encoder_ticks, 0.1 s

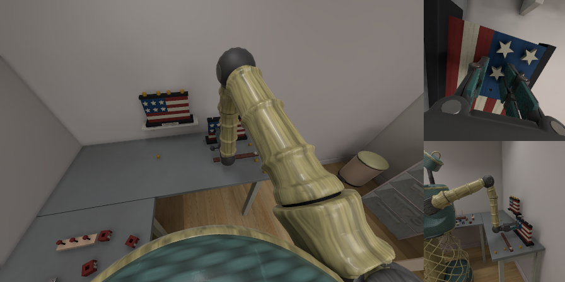R joints 113 -5 -2 112 6 89 -86, 838 -213 108, 100 -3 0, -1 -1 100, 31. Torso joints 673. Base. Head -12 44. Camera 131 -17 726, 71 -15 -69, -20 -98 0
3329,1992,2027,3320,2112,3063,1067,31,673,0,0,2048,1915,2546

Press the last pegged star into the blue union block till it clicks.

3331,1991,2028,3336,2114,3077,1069,31,673,0,0,2048,1916,2546
